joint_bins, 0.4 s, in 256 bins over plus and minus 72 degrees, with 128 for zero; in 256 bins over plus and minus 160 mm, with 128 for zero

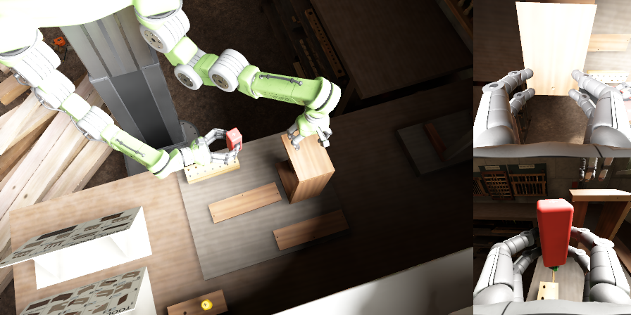R joints -39 -8 48 65 90 -72 42, 383 310 1060, -9 98 -17, 100 10 1, 35, tips 18 -23 145, 18 28 146, -18 28 146, -18 -23 144. L joints 39 31 81 5 70 -160 121, 483 529 1149, 0 1 -100, 1 -100 -1, 60, tips 19 38 147, 18 -38 146, -18 -38 147, -18 38 147. Torso joints 753. Base. Camera 901 188 2208, -37 10 -92, 30 95 -2

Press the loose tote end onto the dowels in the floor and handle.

128 129 125 127 130 130 123 41 128 128 128 128 128 128 128 128 128 128 128 128 128 128 128 128 128 128 128 121 128 128 128 128 128 128 128 128 128 128 128 128 128 128 128 128
